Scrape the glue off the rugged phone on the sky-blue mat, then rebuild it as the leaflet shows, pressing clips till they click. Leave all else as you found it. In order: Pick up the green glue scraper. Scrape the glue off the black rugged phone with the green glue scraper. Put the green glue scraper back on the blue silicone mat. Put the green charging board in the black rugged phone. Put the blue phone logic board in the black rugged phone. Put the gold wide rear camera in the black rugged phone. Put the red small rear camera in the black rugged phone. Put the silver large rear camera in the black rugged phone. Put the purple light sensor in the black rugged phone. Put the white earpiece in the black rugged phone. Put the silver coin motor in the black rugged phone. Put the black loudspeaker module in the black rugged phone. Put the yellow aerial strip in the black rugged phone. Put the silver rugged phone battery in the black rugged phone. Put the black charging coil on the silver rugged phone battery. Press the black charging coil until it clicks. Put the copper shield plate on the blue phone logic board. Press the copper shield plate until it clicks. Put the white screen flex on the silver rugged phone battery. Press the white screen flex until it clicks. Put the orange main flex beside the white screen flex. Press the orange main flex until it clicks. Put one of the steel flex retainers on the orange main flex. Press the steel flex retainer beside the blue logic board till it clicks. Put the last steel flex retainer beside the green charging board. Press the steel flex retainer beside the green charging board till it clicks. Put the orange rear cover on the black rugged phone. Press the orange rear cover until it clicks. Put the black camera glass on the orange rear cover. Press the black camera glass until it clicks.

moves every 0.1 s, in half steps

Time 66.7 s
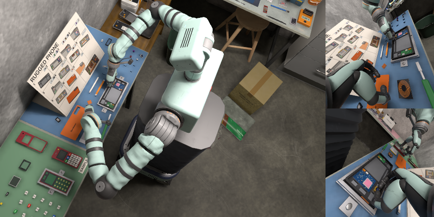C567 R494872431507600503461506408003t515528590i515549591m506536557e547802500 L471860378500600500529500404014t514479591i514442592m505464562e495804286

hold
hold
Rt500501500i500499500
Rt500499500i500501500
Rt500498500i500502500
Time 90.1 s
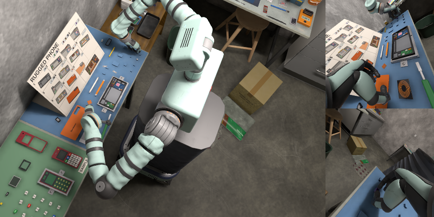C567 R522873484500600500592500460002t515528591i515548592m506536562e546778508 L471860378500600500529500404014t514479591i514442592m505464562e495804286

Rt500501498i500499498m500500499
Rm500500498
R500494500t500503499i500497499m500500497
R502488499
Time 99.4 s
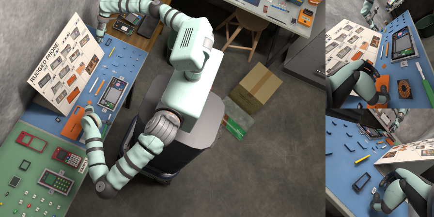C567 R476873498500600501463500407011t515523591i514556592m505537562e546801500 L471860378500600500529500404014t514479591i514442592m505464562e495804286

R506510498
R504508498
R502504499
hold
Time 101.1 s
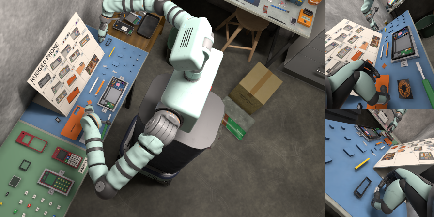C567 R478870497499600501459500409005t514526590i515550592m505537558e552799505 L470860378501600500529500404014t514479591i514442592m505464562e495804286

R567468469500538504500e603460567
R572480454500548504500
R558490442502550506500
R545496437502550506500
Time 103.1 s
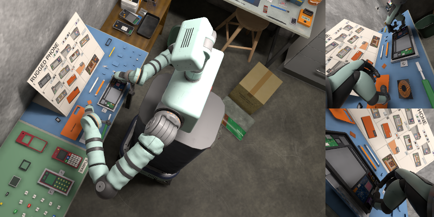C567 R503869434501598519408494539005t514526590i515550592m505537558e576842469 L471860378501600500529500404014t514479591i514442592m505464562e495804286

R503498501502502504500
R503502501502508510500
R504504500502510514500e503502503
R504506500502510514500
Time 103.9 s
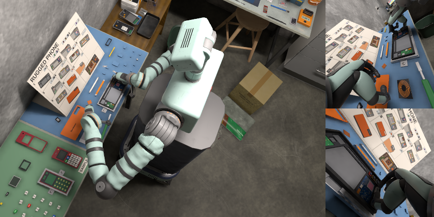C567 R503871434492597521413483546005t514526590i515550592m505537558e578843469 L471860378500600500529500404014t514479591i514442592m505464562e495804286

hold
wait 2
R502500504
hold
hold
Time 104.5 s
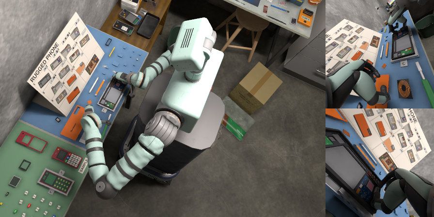C567 R503872435492597521413483546005t514526590i515550592m505537558e578843470 L471860378501600500529500404014t514479591i514442592m505464562e495804286

hold
R503496501t501502500
R503494501
R503498501
hold
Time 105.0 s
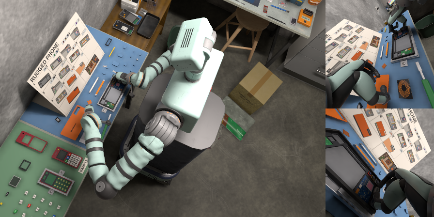C567 R503871435492597521413483546005t515526591i515550592m505537558e578843469 L471860378501600500529500404014t514479591i514442592m505464562e495804286

R503500501
hold
hold
Rt500501500i500499500
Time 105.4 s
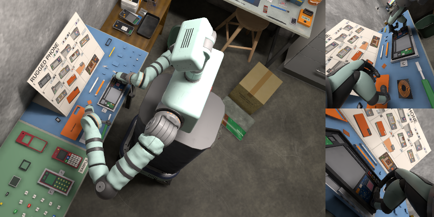C567 R503871435492597521413483546005t515526590i515550592m505537558e578843469 L471860378500600500529500404014t514479591i514442592m505464562e495804286

Rt500500501i500499500
Rt500499500i500501500
Rt500498500i500502500
Rt500497500
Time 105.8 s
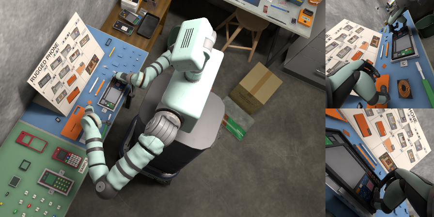C567 R503871435492598521413483546005t515526590i515550592m505537558e578843469 L471860378501600500529500404014t514479591i514442592m505464562e495804286

Ri500502500
Rt500497501
Rt500497501
R504496498
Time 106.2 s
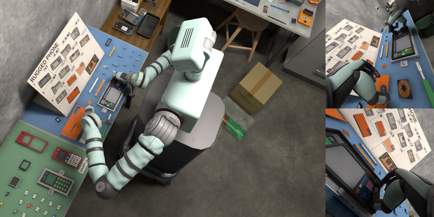C567 R503871435492598521413483546008t515524590i515553592m505537558e578843469 L471860378501600500529500404014t514479591i514442592m505464562e495804286

R504488498t500497501
R503474501492500497500
R502462504482500493500t500500501i500501500m500500501
R500464504474498491500t500502500m500500503e502498504
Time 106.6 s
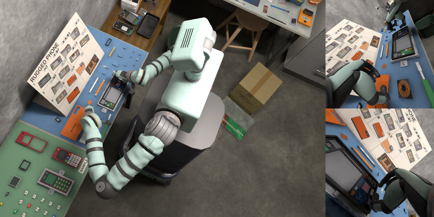C567 R503867435495599514412489547011t515522591i515553592m505537558e579843468 L471860378501600500529500404014t514479591i514442592m505464562e495804286

R500476504474498490500m500500504e501496506
R502486504482498493500t500502499
R503492501492500497500
Rm500500501
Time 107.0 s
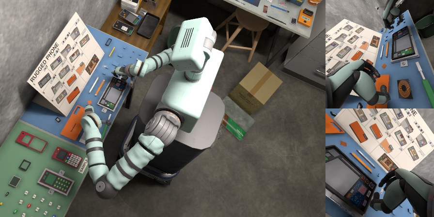C567 R503864435500600500411500546009t515524591i515554592m505537561e579843469 L471860378501600500529500404014t514479591i514442592m505464562e495804286

R503498501
hold
Rt503502501i499503501m500500501
Rt520511502i499515507m500502514
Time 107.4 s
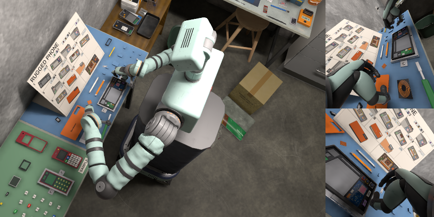C567 R503864435500600500412500547008t517526591i515556593m505536563e579843469 L471860378501600500529500404014t514479591i514442592m505464562e495804286

Rt535526496i499542505m498522537
Rt536540484i505553495m498565537
Rt519546474i506548482m499588507
Rt499540473i508526484
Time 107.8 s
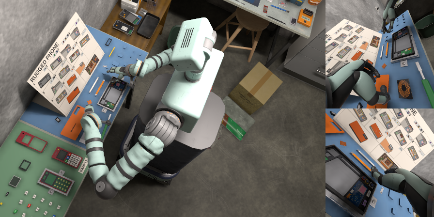C567 R503864435500600500412500547031t558569574i518614588m503611600e579843469 L471860378501600500529500404014t514479591i514442592m505464562e495804286

Rt490525483m501532482
Rt492510494i502500500m501507494
Rt496496504i495481516m500483512
Rt494482510i492454524m499442516
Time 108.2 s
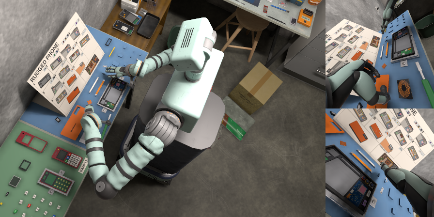C567 R503864435500600500412500547021t549585565i520615588m504622592e579843469 L471860378501600500529500404014t514479591i514442592m505464562e495804286

Rt486470510i493433518m501418488
Rt476462501i498441506m502433464
Rt478469495i501463497m503469463
Ri501485497
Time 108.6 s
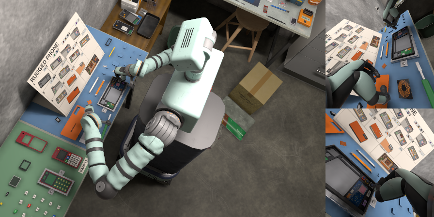C567 R503864435500600500412500547000t525544570i514543605m505537568e579843469 L471860378501600500529500404014t514479591i514442592m505464562e495804286

Rm500498494
Rm500499496
R507502497500506500500t498498499m500500497
R519508489500516500500i500499500
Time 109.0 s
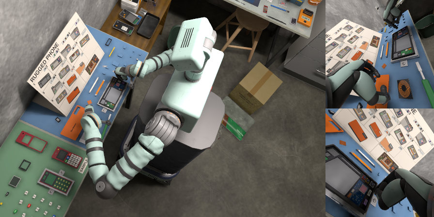C567 R504864434500600500413500550000t520538568i514541605m505537563e580843468 L471860378501600500529500404014t514479591i514442592m505464562e495804286

R528512484500522500500t498499499
R529514485500524500500
R521512489500518500500
hold
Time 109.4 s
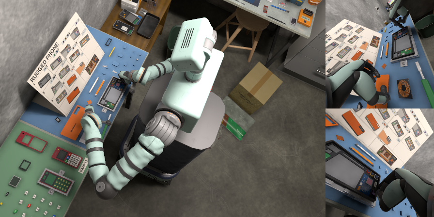C567 R509867431500600500421500562000t518538567i514540605m505537563e585846459 L471860378500600500529500404014t514479591i514442592m505464562e495804286

hold
hold
R503498501
R503500501
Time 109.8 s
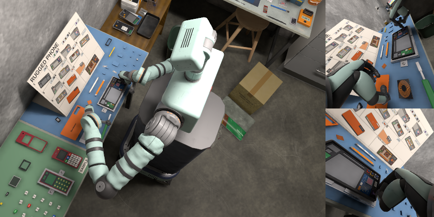C567 R509868431500600500421500562000t518538567i514540605m505537563e585846459 L471860378501600500529500404014t514479591i514442592m505464562e495804286

R503504501
R503504501
R501502502
R501502502
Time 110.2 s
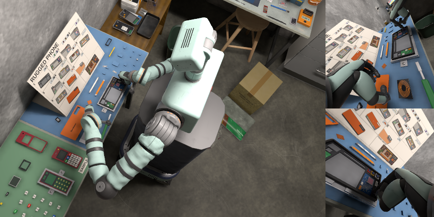C567 R509869431500600500421500562000t518538567i515539604m505537563e585846459 L471860378500600500529500404014t514479591i514442592m505464562e495804286

R503502501
R503504501
R504504500
R504506500i500502501
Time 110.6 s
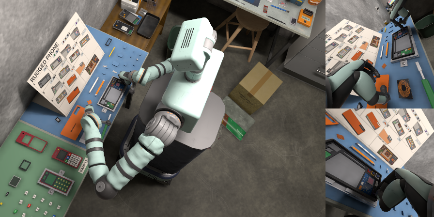C567 R509869431500600500421500562000t518537567i515539604m505537563e585846459 L471860378501600500529500404014t514479591i514442592m505464562e495804286

Re498498510
R504508500
hold
R504506500500500500500i499503501
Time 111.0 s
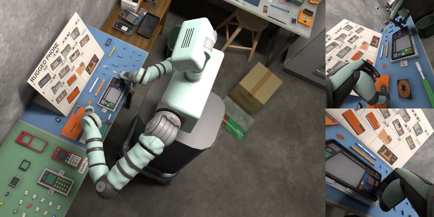C567 R509869431500600500421500562000t518537567i515539604m505537563e585846460 L471860378501600500529500404014t514479591i514442592m505464562e495804286

R504502500
R503498501
R503494501
R503490503
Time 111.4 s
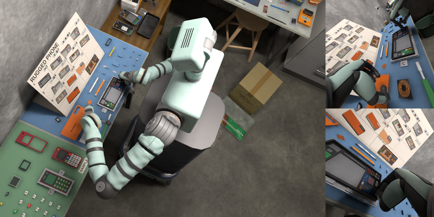C567 R509868431500600500421500562000t518537567i514541605m505537563e585846460 L471860378501600500529500404014t514479591i514442592m505464562e495804286

hold
Ri500499500
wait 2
R501498502i500499500
R502498504
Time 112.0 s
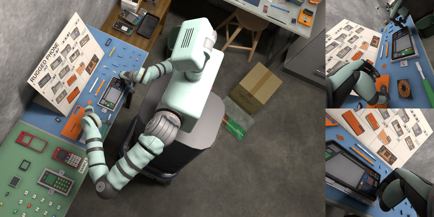C567 R509868431500600500421500562000t518537567i514541605m505537563e585846460 L471860378501600500529500404014t514479591i514442592m505464562e495804286

R502502504
R503504503
R503504503
hold
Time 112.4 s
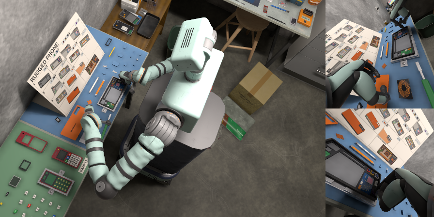C567 R509869432500600500421500562000t518537567i515539604m505537563e585846460 L471860378501600500529500404014t514479591i514442592m505464562e495804286

R501502502
R501504502
R503504501i500502501
hold
R503500501
R503494501i499503501
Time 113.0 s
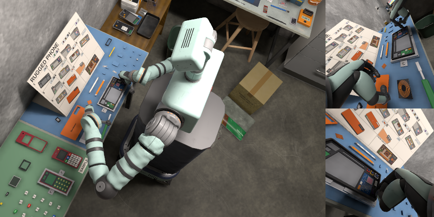C567 R509869432500600500421500562000t518537567i515539604m505537563e585846461 L471860378501600500529500404014t514479591i514442592m505464562e495804286

R503486501i499503501
R502480499
R504476498i500499500
R504476500
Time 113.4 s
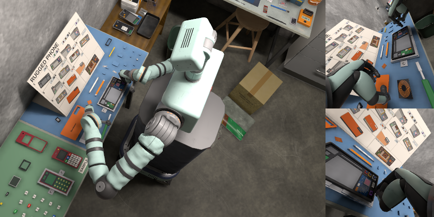C567 R509865432500600500421500562000t518537567i514541605m505537563e585847458 L471860378501600500529500404014t514479591i514442592m505464562e495804286

R503486501e494500496
Re494500502
hold
hold
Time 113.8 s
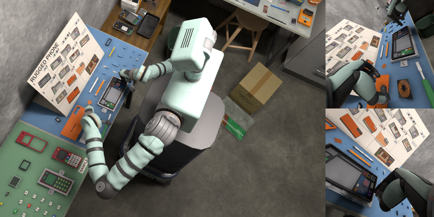C567 R509864432500600500421500562000t518537567i514540605m505537563e585847458 L471860378501600500529500404014t514479591i514442592m505464562e495804286

R502508499
R501518497
R501518497
R502514499
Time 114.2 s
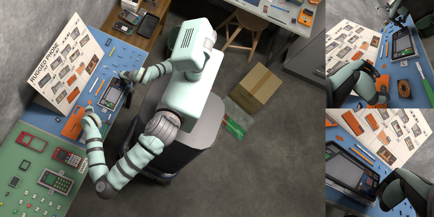C567 R509868431500600500421500562000t518537567i514540605m505537563e585847459 L471860378501600500529500404014t514479591i514442592m505464562e495804286

R502510499
R501506502
R501502502
R503502501
hold
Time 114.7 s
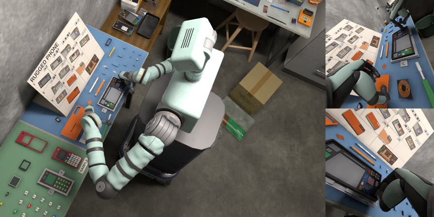C567 R509869431500600500421500562000t518537567i515539604m505537563e585846460 L471860378501600500529500404014t514479591i514442592m505464562e495804286

R503502503
R503504503i500502501
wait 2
Ri499503501
R503500501
R503494501
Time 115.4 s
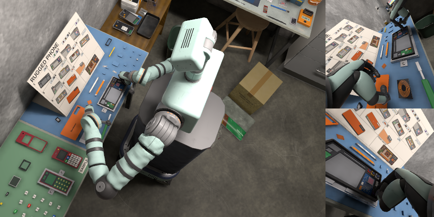C567 R509869431500600500421500562000t518537567i515539604m505537563e585846460 L471860378501600500529500404014t514479591i514442592m505464562e495804286

R503486503i499503501e497500497
R503478503e496500495
R503476501i500499500e496500491
R502478499
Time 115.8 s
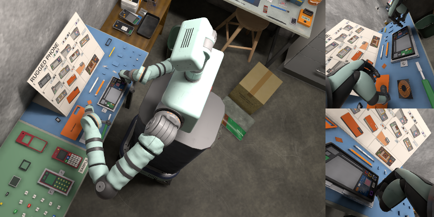C567 R509865431500600500421500562000t518537567i514541605m505537563e585847459 L471860378500600500529500404014t514479591i514442592m505464562e495804286

R503486501
hold
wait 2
Rt499500507i499507502
Rt498493525i498523504
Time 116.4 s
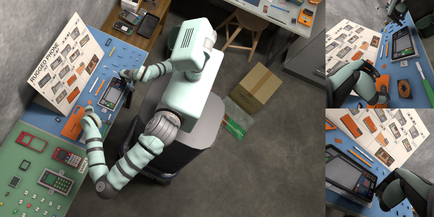C567 R509864431500600500421500562000t518537567i514541605m505537563e585847458 L471860378501600500529500404014t514479591i514442592m505464562e495804286

Rt496472535i498538501
Rt496457528i500539497
Rt497461513i500528496
Rt499475500
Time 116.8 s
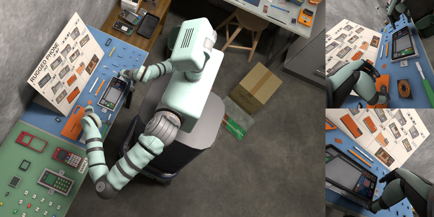C567 R509864431500600500421500562039t513506605i513578607m505537563e585847458 L471860378501600500529500404014t514479591i514442592m505464562e495804286

hold
Rt500496499
hold
hold
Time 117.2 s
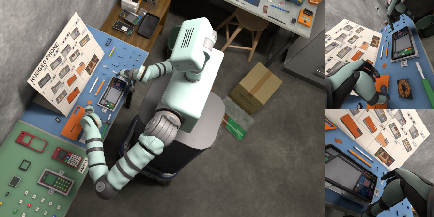C567 R509864431500600500421500562061t513490603i513589604m505537563e585847458 L471860378501600500529500404014t514479591i514442592m505464562e495804286

R501502502500492500500t500506501i500495501
R501510502500482500500t500505501i500491499
R500518504500470500500t500506501i500491498
R500526504500464500500t500506497i500493494
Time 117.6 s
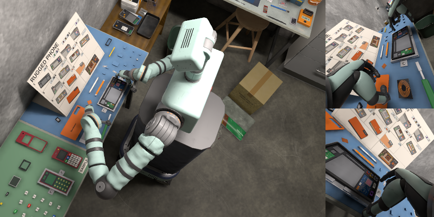C567 R509866432500600501416500554052t513494604i513581604m505537563e584845466 L471860378501600500529500404014t514479591i514442592m505464562e495804286

R500522504498474501500i500495494e488476564
R502514504498486501500t500505494i500496494e492484536
Rt499504494i500496494e496494515
Rt499505493i500494494
